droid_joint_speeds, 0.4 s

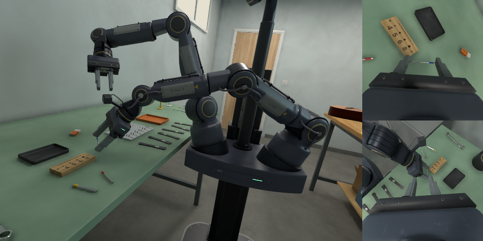R joints 45 4 -30 82 33 95 -120, 266 -530 229, 49 43 -76, 67 -74 1, 31. L joints -64 83 9 42 -26 34 39, 348 -494 55, 25 -60 -76, -69 -66 29, 69. Torso joints 515. Camera 886 -66 331, -93 -25 -26, -28 95 11

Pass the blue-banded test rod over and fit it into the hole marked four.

[-0.06, 0.08, 0.05, 0.12, 0.04, -0.22, -0.02, 0.72, 0.49, -0.03, 0.60, 0.13, 0.29, -0.17, -0.47, 0.46, 0.000]
